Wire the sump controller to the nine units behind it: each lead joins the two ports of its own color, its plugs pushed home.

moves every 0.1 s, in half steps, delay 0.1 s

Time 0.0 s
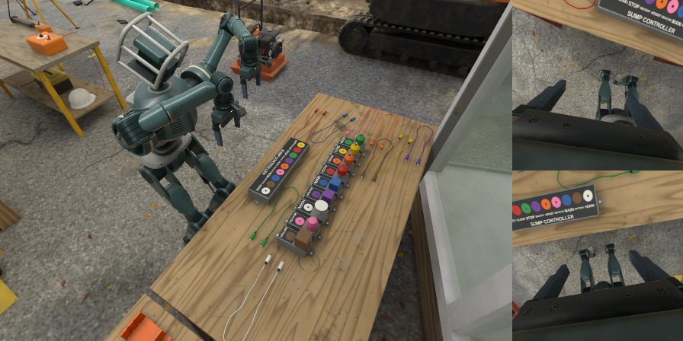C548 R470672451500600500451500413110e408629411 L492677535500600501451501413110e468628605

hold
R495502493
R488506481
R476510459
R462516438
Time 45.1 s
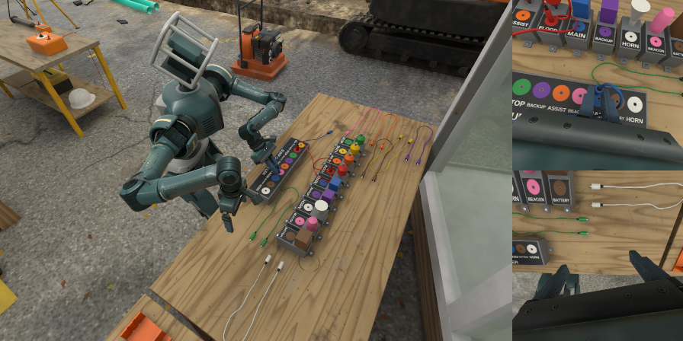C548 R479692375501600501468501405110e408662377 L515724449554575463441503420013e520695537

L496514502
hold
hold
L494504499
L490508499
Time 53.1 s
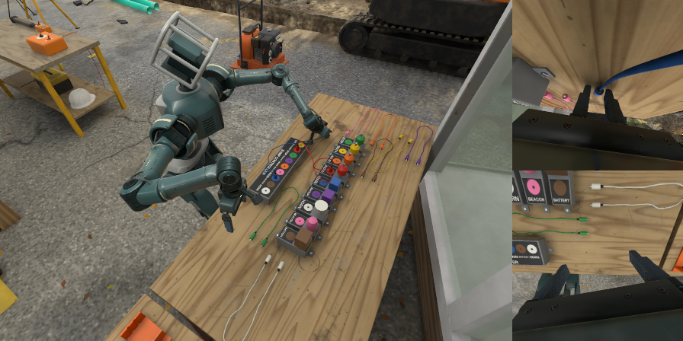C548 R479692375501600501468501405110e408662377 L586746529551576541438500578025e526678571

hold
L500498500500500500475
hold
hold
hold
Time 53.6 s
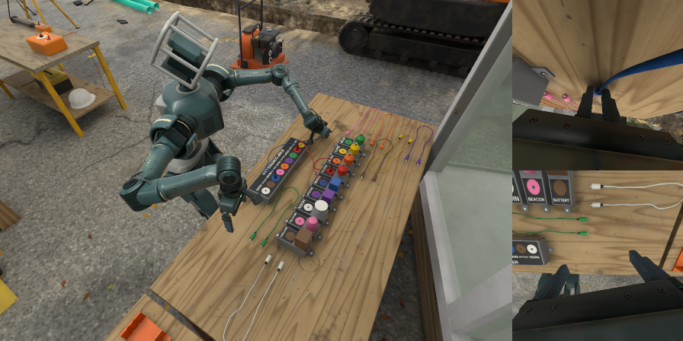C548 R479692375501600500468501405110e408662377 L586746529551576541438500578015e526677571

hold
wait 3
L500484498498500498500
L498464496496498498500
L493434491490496495500
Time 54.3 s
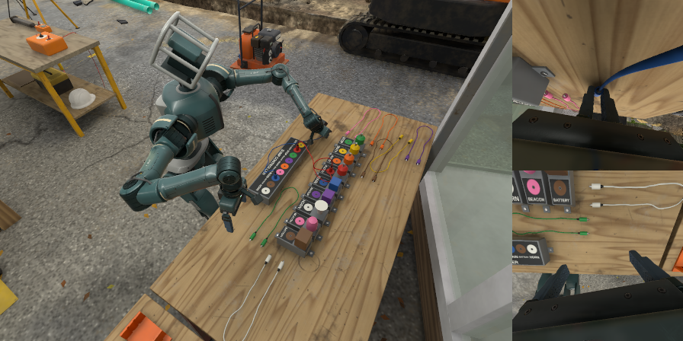C548 R479692375501600501468501405110e408662377 L586745529551576540438501578013e526677571

L484410484485492492500e494452523
L477390473477490488500e491446525
L473380465471488487500e490448523
L478376462467484485500e488452519
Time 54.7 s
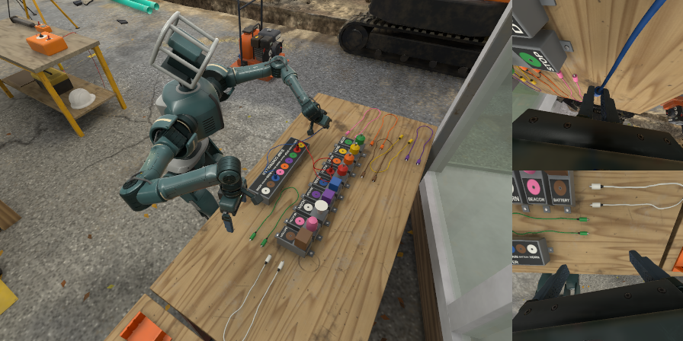C548 R479692375501600501468501405110e408662377 L583727526554577534434514574013e525668576

L488374461465482484500e489454507
L500374464465480486500e490456497
L508370465463476486500e491456489
L514370465461474486500e492460481
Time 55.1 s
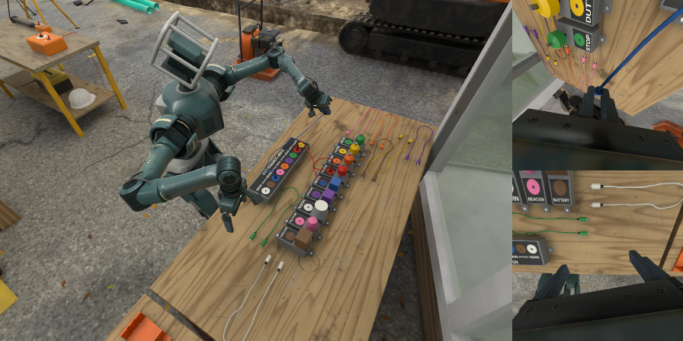C548 R479692375501600501468501405110e408662377 L580699518559578521428538558013e522658578

L516368465459476486500e490458477
L516370465457476488500e489456473
L514374463457474488500e487458467
L504400458459476492500e492468465
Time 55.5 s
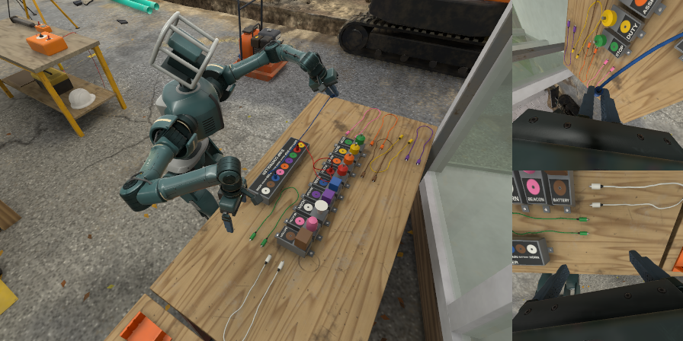C548 R479692375501600500468501405110e408662377 L583670510563577509424559529013e520648573

L495436453460480496500e495480471
L478490443462482500500
L461538434465484504500
L449574426469488509500
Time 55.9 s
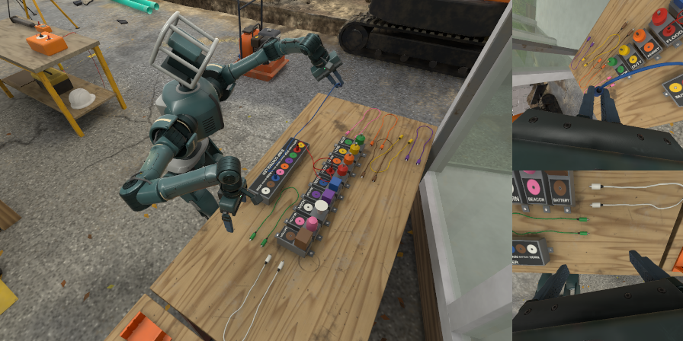C548 R479692375501600500468501405110e408662377 L581656500565576496424565497013e519644567

L444592424469488513500
L440602423468488515500
L440600423470486515500e516548480
L440600423472484515500e513544473
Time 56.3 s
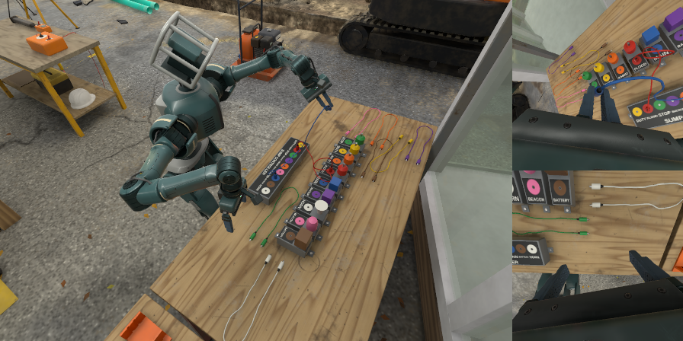C548 R479692375501600501468501405110e408662377 L569675484559579483420554475013e523654565

L442598424472484517500e511550467
L450594420472482517500e508552457
L466588418472478515500
L493574413472472515500
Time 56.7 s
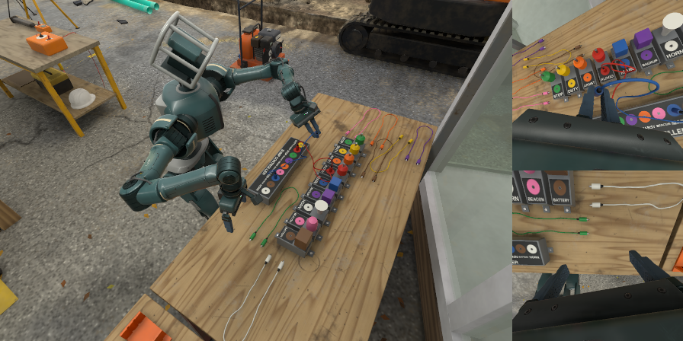C548 R479692375501600500468501405110e408662377 L556696467551581472418536456013e525664557

L521562410472466513500
L541562414472462513500
L548568425473462511500
L539572450477468508500
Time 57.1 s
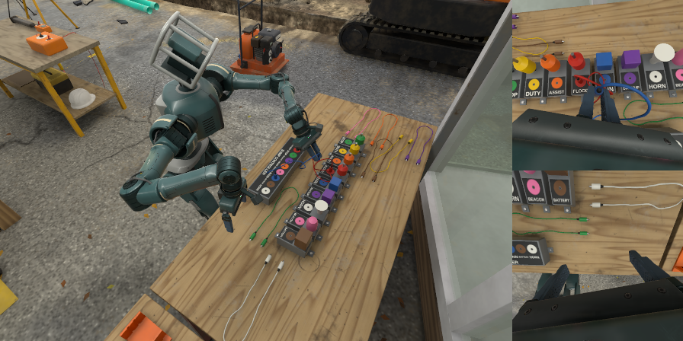C548 R479692375501600500468501405110e408662377 L559711447549581467429515432013e524675541

L525574472483474506500
L513558489489484505500e493526487
L506536497494492503500
L502514500
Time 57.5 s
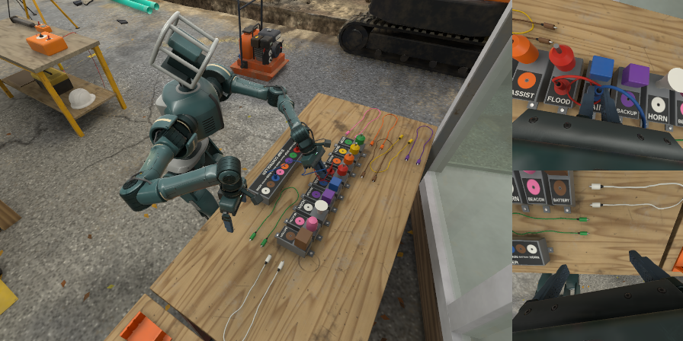C548 R479692375501600500468501405110e408662377 L564726440550580466443501418014e521684533

L500504500
hold
L500500500
hold
L502504500
L502510498
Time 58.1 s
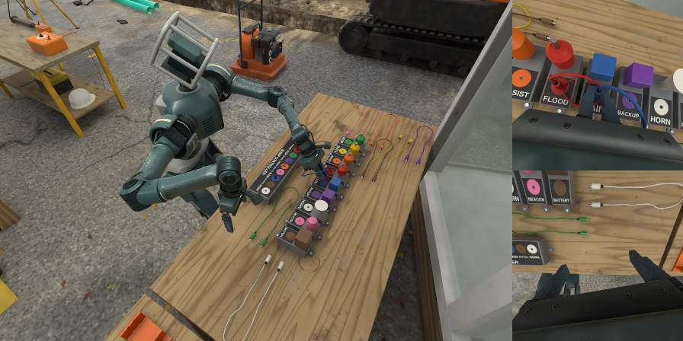C548 R479692375501600500468501405110e408662377 L564728439550580466444500417014e521684533

hold
hold
hold
hold
L507498511
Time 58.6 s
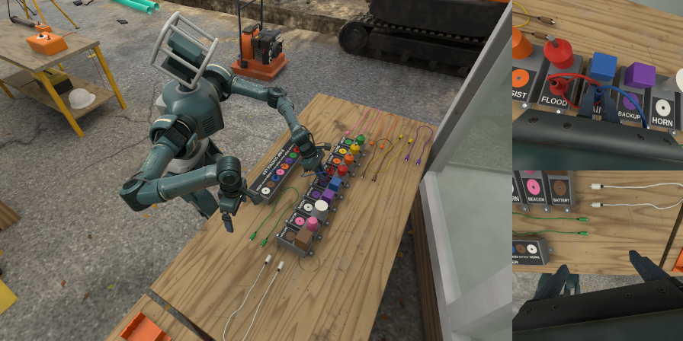C548 R479692375501600500468501405110e408662377 L564729439550580466443500417013e520685532

L514498520
L509504513502498500500
L498508498
L488506483
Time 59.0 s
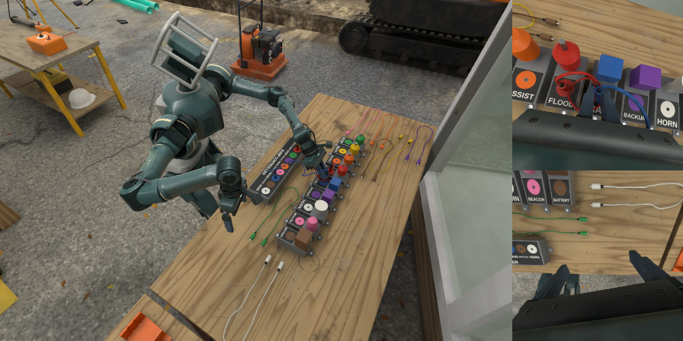C548 R479692375501600500468501405110e408662377 L566729442550580466444500417013e521685534

L483504474
L477502469
L479500474
L488496485
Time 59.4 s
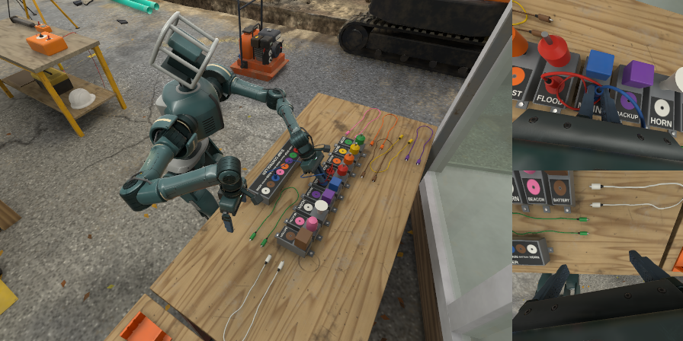C548 R479692375501600500468501405110e408662377 L563730437550580467444501417013e519686529

L496492496
L507494509
L512500517
L514504520
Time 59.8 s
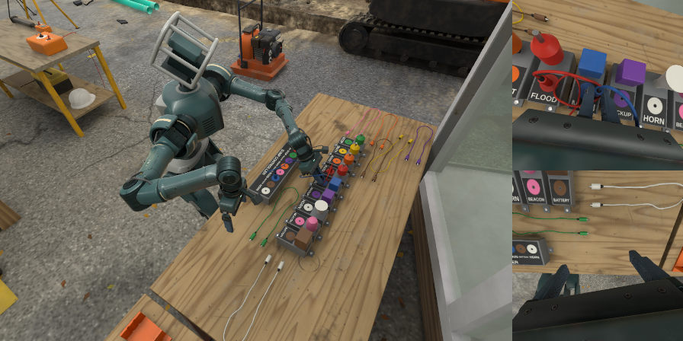C548 R479692375501600500468501405110e408662377 L561729435550580467444501417013e519685528

L512504517
hold
L502502502
hold
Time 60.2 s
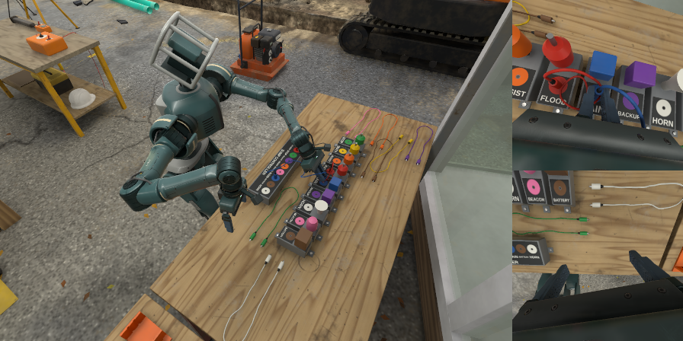C548 R479692375501600500468501405110e408662377 L564730439550580467444500417013e520686531

hold
hold
L502504500
L502510500
L500514502
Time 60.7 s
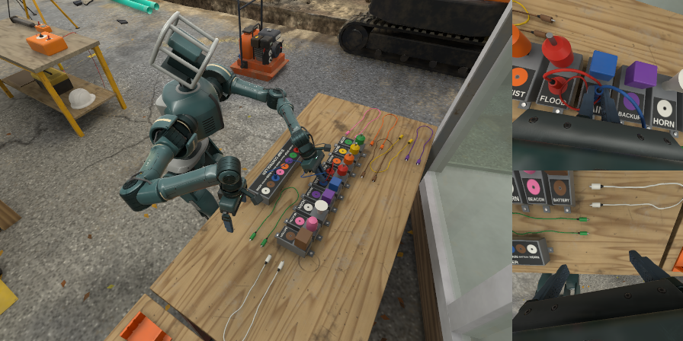C548 R479692375501600500468501405110e408662377 L564730439550580467444500417013e520686531

L502518500
L502522500500500500500
L502524500
L502530500
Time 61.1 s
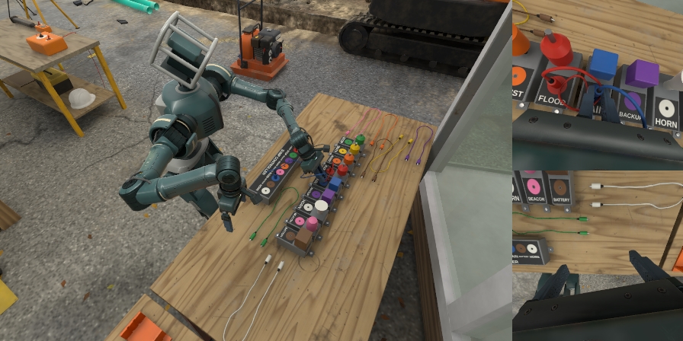C548 R479692375501600500468501405110e408662377 L564731439551579466444501417013e520687531

L502534500
L502532500
L502538500
hold
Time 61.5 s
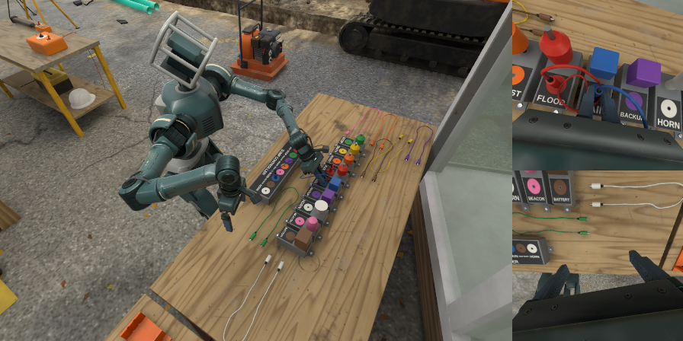C548 R479692375501600500469501405110e408662377 L564732439552578466444501417013e520688532

hold
L502530500
L502522500
L502514500
L502510500
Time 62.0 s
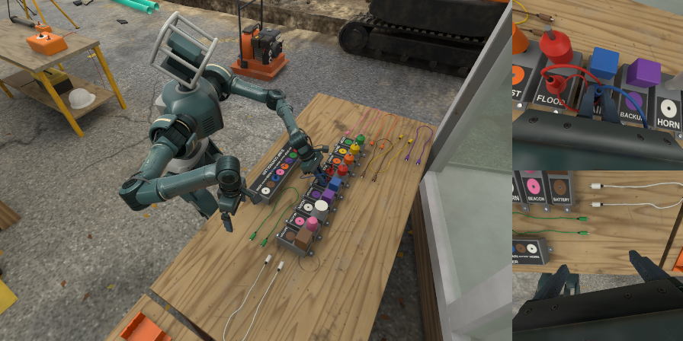C548 R479692375501600500468501405110e408662377 L564732439552578465444500417013e520688532

L502508500
hold
hold
L502504500
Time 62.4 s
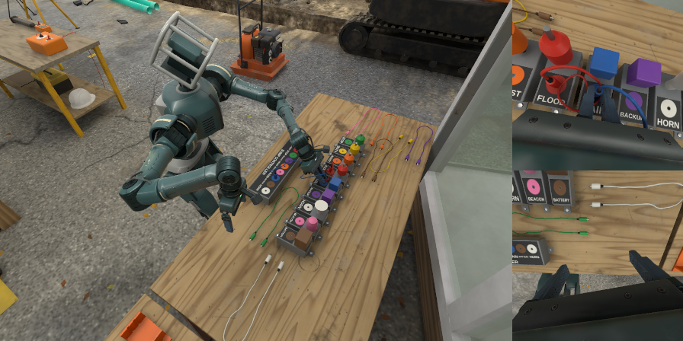C548 R479692375501600500468501405110e408662377 L564732439551579466444500417013e520688532

L502500500
hold
hold
L502498500
L502496500
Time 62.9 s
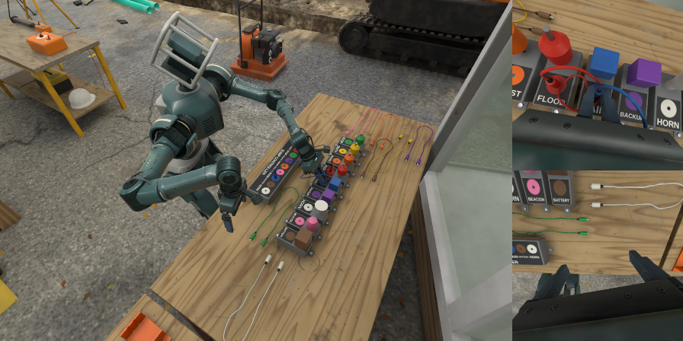C548 R479692375501600500468501405110e408662377 L564732439550580467444500417013e520688532

hold
hold
L500500500500500500500
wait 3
L500500500500500500512
hold
hold
